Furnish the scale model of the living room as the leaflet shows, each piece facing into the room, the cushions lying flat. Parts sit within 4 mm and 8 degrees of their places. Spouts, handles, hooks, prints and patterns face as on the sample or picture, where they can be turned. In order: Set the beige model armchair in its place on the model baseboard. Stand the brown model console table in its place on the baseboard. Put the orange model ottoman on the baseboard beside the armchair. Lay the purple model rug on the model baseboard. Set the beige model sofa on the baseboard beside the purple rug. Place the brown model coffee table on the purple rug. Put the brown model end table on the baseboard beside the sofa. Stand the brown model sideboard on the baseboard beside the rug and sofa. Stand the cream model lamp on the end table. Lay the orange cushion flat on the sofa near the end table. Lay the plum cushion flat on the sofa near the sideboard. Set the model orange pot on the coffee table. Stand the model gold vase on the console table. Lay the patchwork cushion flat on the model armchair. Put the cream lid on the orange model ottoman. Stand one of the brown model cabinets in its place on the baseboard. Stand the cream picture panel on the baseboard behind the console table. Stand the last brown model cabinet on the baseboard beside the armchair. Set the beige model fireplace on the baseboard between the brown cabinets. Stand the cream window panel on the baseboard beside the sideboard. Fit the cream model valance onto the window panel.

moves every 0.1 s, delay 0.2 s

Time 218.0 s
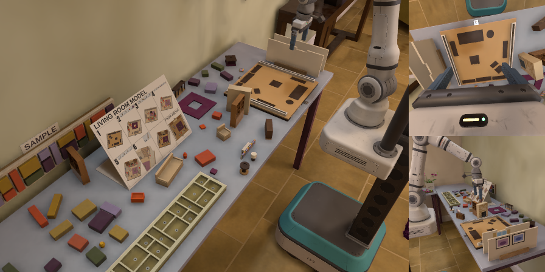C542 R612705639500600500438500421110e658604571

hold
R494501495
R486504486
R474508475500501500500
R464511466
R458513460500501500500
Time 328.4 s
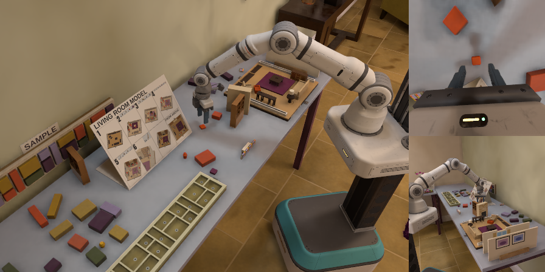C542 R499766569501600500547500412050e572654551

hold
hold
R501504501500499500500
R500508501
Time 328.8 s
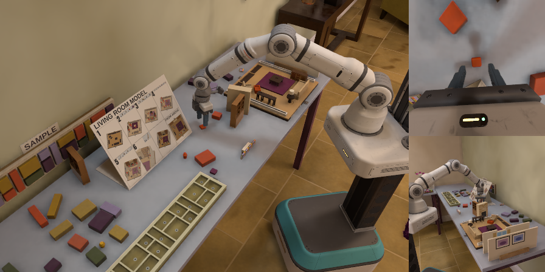C542 R499768569500600500547500412050e572655551

R500513501
R499515500
R500514500
R501512500
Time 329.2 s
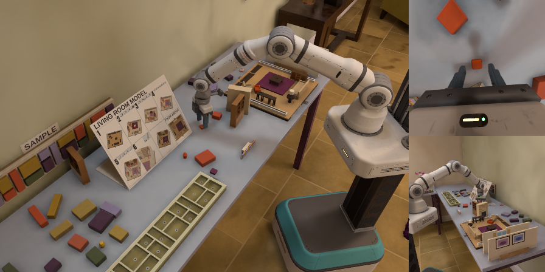C542 R499772569500600500548500412050e571657552

hold
R500502500
R500500500
R500500500500500500473
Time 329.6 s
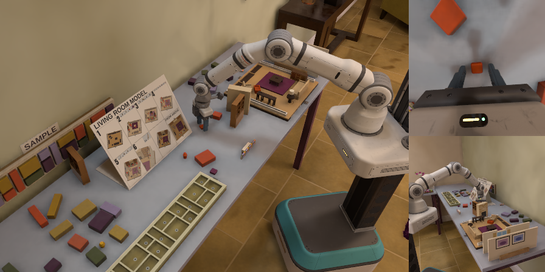C542 R499776569500600500548500412050e570660552

hold
hold
hold
hold
hold
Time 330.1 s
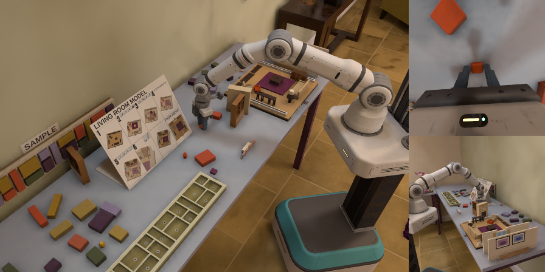C542 R499776569500600500548500412026e570660552

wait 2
R500488500
R501473501
R504455502
R508446504
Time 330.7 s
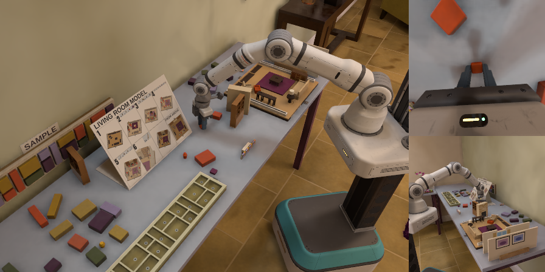C542 R499773569500600500548500412025e571657552

R516442508500504500500
R525444513500507500500
R536451519500510500500
R545461523500512499500
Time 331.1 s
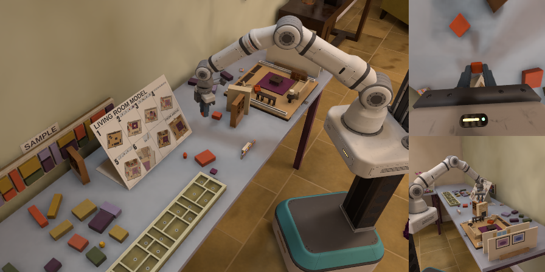C542 R502755571500600500546500411025e577644552

R552474527499513499500
R556485529500514499500
R558494530500515500500
R558498530500515500500
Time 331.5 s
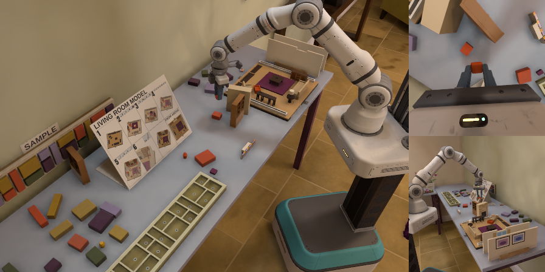C542 R520738580500600500532500405025e591626555

R558500530500515499500
R558500530500516499500
R558501530500516499500
R558500530500516500500
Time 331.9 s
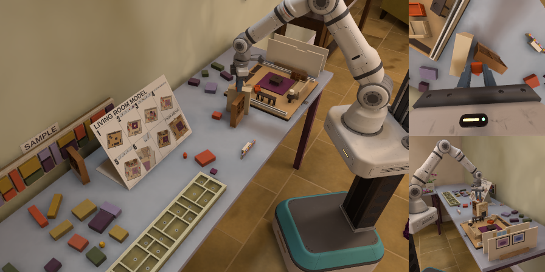C542 R547737594500600500508500400025e608615561

R558500530500516500500
R559500529500517499500
R559501529501516499500
R558501530501516499500
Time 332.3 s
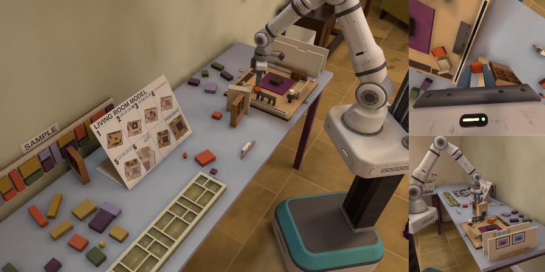C542 R567737605499600499488499401025e617611565

R558503530500515499500
R557506530500514500500
R556513529500513500500
R553520528500513499500
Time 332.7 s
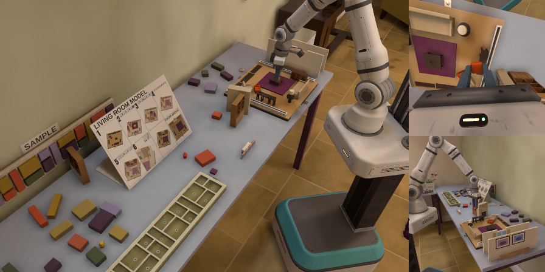C542 R591737617500600500466500406025e629608571

R545531523500511499500
R534539518501509499500
R520537511501506499500
R509529505501504499500
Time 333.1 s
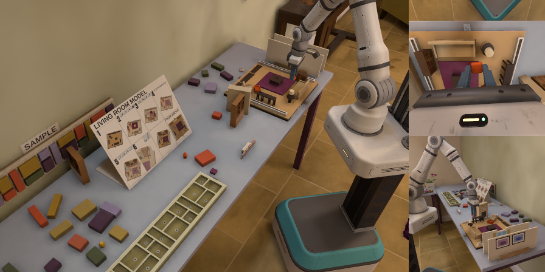C542 R615748629499600499448499415025e637613584

R502516501
hold
hold
hold
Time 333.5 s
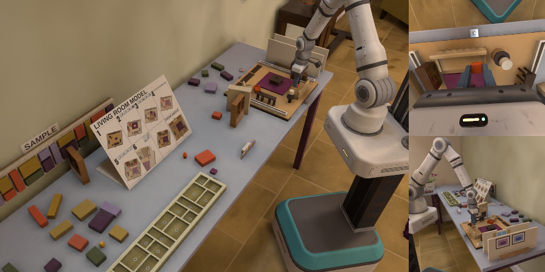C542 R619758631500600500444500417025e636618590

hold
R499502500
R499504500
R499508500
R500512500
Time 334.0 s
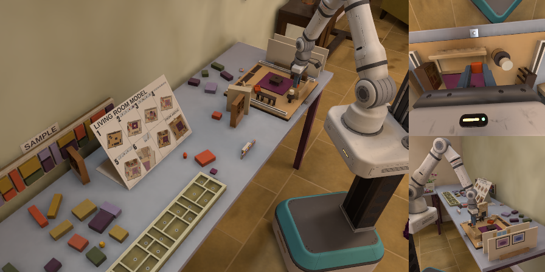C542 R618758631500600500444500417025e636618590

R500513500
R500512500
R500510500
R500508500
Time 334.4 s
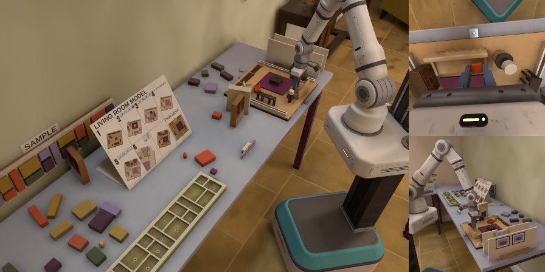C542 R618763631500600500444500417025e635621593

R500504500
hold
hold
R500500500500500500513
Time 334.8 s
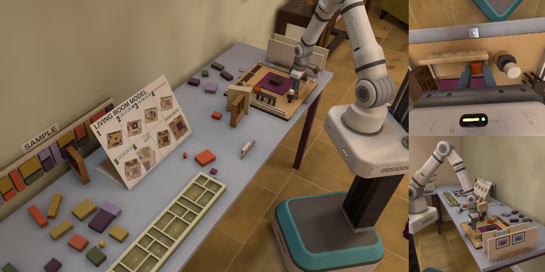C542 R618765631500600500444500417025e634623595

hold
hold
hold
hold
hold
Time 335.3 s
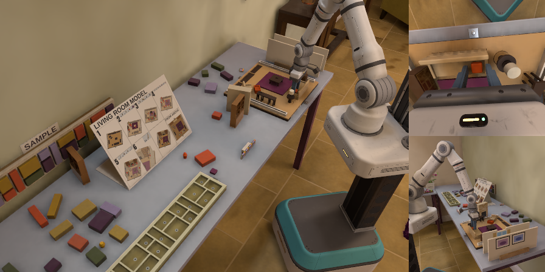C542 R618765631500600500444500417038e634623595

R500488500
R499474499500500500512
R496458495500499500500
R491451489500497500500
R481451478500494500500
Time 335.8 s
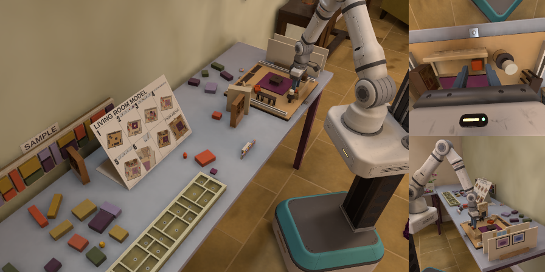C542 R618761631500600500444501417038e635620592

R473459467500490500500
R466473458499487500500
R463486454499485500500
R461498452499484500500
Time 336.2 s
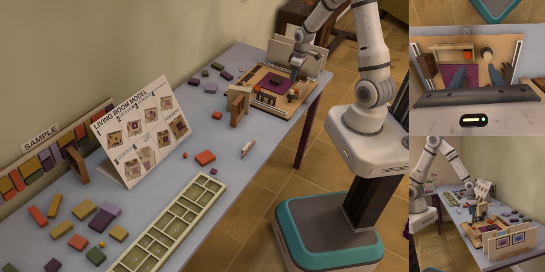C542 R609740620500600501453501412050e636606571

R460506451500484500500
R460510451500483500500
R460512451499481501500
R460512451499481501500
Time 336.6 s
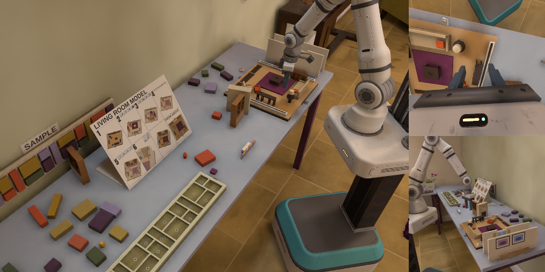C542 R596739603501600501471501404050e631604564

R460512451499480501500
R459512450499480500500
R460513450499480500500
R460512451500479501500
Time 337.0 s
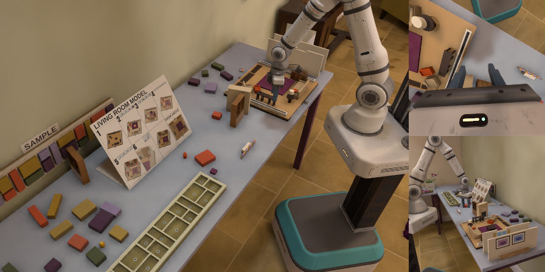C542 R577744581500600500501500400050e617607554

R460512451500479501500
R459512451499479500500
R459513451499479500500
R459513451499479501500
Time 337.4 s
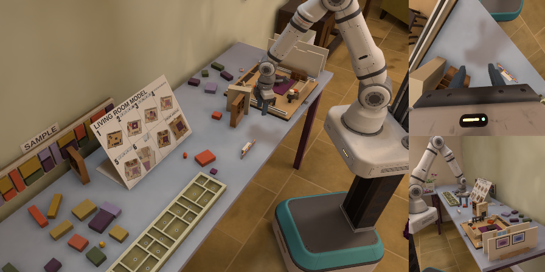C542 R563748563500600501526501403050e608610547

R460512451499480501500
R460512451499481500500
R459512451499481500500
R459513451500482500500
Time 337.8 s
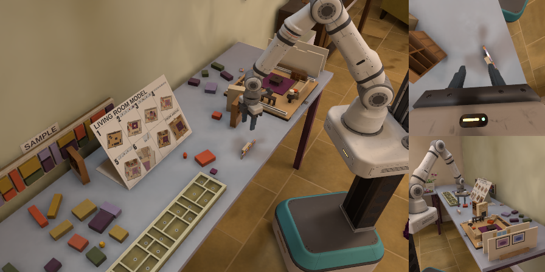C542 R547753543500600500553500415050e597617537

R460512451500483501500
R461513451499484501500
R461514452499485500500
R463516455499486500500
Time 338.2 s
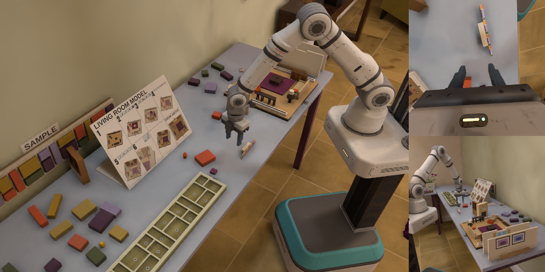C542 R529758520501600501575500433050e585629523

R467517459500488501500
R476517470500492501500
R485515481499495501500
R493510492
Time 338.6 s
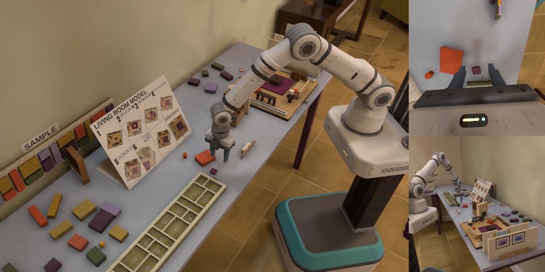C542 R516764504501600500585499447050e579639515

hold
R500500500500500500500
hold
hold
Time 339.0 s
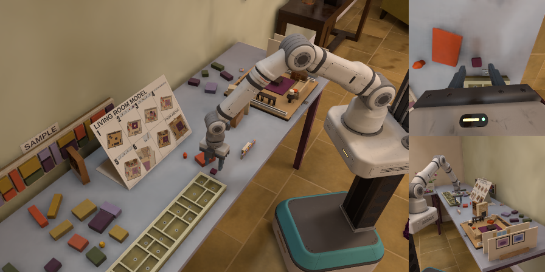C542 R511768499500600500587500451050e576644512

R500503501
R500508501
R500513500
R500515500
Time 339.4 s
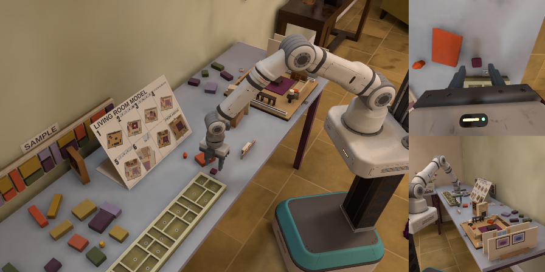C542 R511770499500600500587500451050e575645512

R501514500
R501511500
R500506500
R500502500
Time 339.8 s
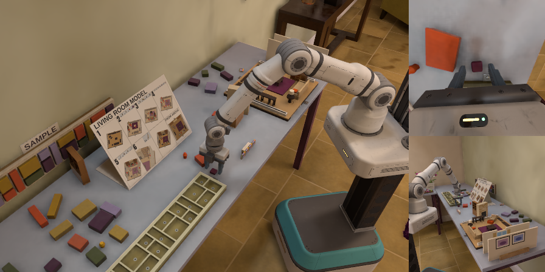C542 R511775499500600500587499451050e573649512

hold
R501500500500500500473
hold
R500500500
hold
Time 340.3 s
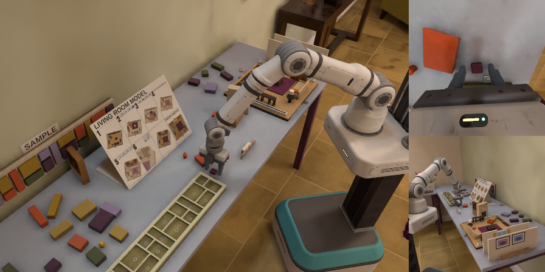C542 R511776499500600500587499451050e573649512

hold
hold
hold
hold
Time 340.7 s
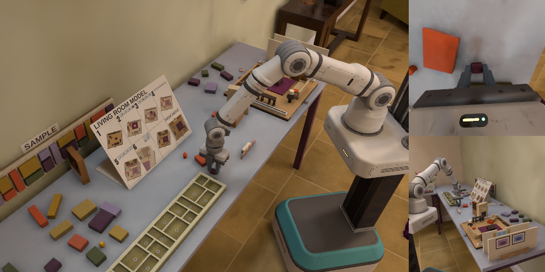C542 R511776499500600500587499451025e573649512

R501488501
R503475503
R510462512500502500500
R518459523500505500500
R527464535500509500500
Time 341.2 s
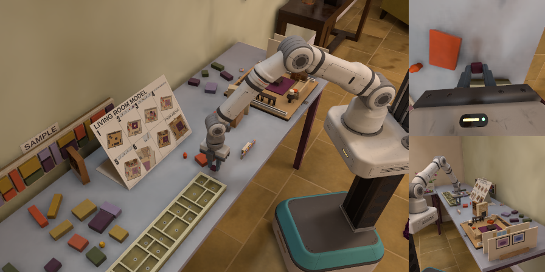C542 R513767501500600500587499450025e577643513

R534473543500511500500
R539483548500512499500
R540489550500513499500
R540494550500515500500
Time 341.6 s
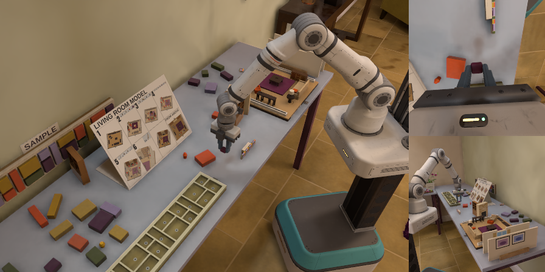C542 R524756515500600499580500440025e584630520

R540496550501516500500
R540497550501516499500
R540497550500516499500
R540497550500517500500
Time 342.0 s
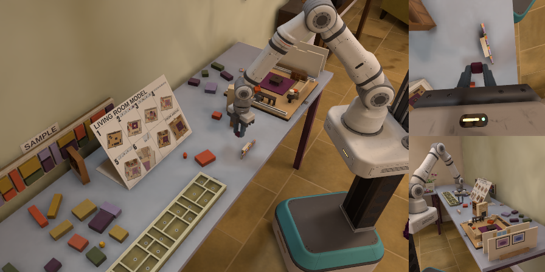C542 R542754538500600499563500423025e595619534

R540497550501518500500
R540497550501518499500
R539497550500518499500
R539497550500519500500
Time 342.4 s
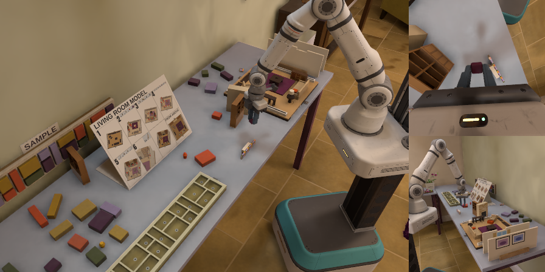C542 R559753558500600499542499409025e603614546

R540497550501519500500
R540497550501519499500
R539497550501518499500
R540497551501518500500
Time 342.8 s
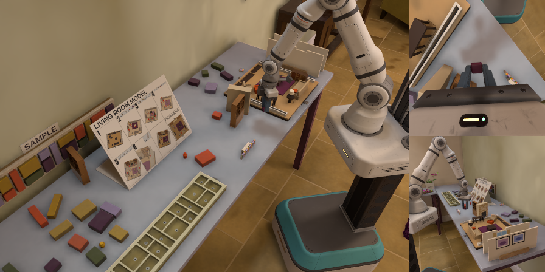C542 R573752576500600499520499402025e610611555

R540497551501518500500
R540497551500518499500
R539497551500518499500
R539498551501517500500
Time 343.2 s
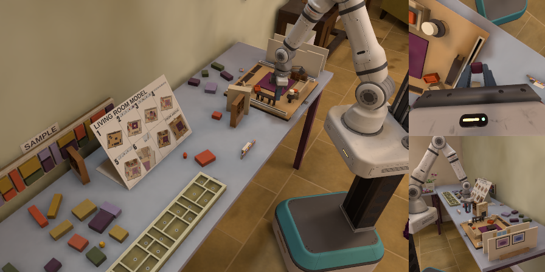C542 R590750597499600500494499400025e620610566

R539498551501516500500
R539498551500516499500
R539498551500515499500
R540500551501514499500
